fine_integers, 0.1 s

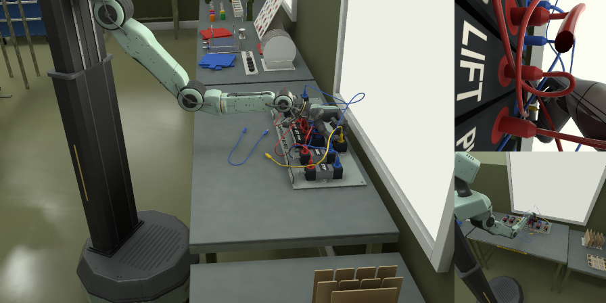R 869 223 64, 76 -34 -56, 47 88 10, 8, tips 19 37 128, 24 74 132, 8 54 78, -13 51 69. Base. Camera 1142 -1300 906, -38 77 -51, 91 42 -4
86945,22259,6372,5812,20899,-1732,777,1939,3691,12822,2359,7397,13175,815,5360,7787,-1332,5082,6905,0,0,0

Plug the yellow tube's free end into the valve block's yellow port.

86906,22317,6459,5818,20908,-1716,1196,2190,3443,12866,2331,7810,13115,815,5208,8653,-1332,4989,7566,2,0,-5
